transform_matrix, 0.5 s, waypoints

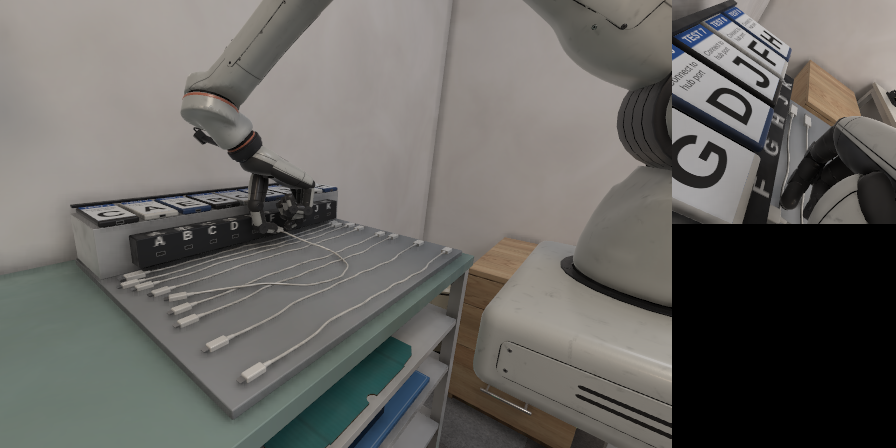R 641 22 41, -3 -5 -100, -15 -99 5, 6, tips 26 46 155, 25 86 157, 9 61 104, -14 59 90, -31 56 81. Base. Camera 122 465 254, 62 -74 -27, -76 -65 5
matrix: 0.989 -0.145 -0.029 0.641 -0.147 -0.988 -0.047 0.022 -0.022 0.051 -0.998 0.041; gripper: 0.006; thumb: 0.026 0.046 0.155; index: 0.025 0.086 0.157; middle: 0.009 0.061 0.104; ring: -0.014 0.059 0.090; little: -0.031 0.056 0.081
base: 0.000 0.000 0.000

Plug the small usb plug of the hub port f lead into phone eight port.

matrix: 0.989 -0.146 -0.029 0.640 -0.147 -0.988 -0.047 0.022 -0.022 0.051 -0.998 0.044; gripper: 0.004; thumb: 0.024 0.048 0.155; index: 0.025 0.085 0.157; middle: 0.009 0.062 0.106; ring: -0.014 0.057 0.093; little: -0.030 0.055 0.085
